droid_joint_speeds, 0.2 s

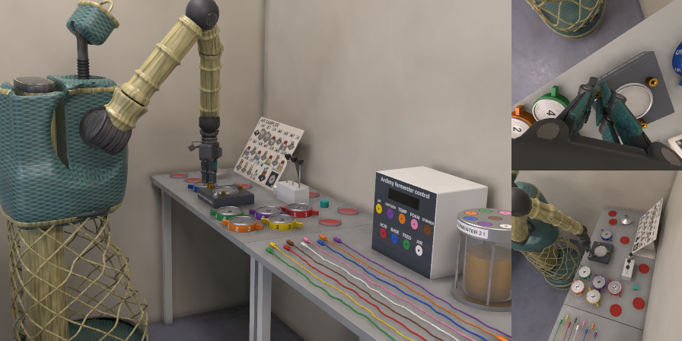R joints 146 12 24 135 -54 -27 -64, 508 -103 117, 0 1 -100, 78 63 1, 9. Torso joints 570. Base. Camera -618 -2487 780, 48 85 -23, 87 -49 2

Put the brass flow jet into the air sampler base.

[-0.05, 0.10, -0.10, -0.08, -0.04, -0.04, -0.12, 1.00, 0.000, 0.000, 0.000, 0.00]
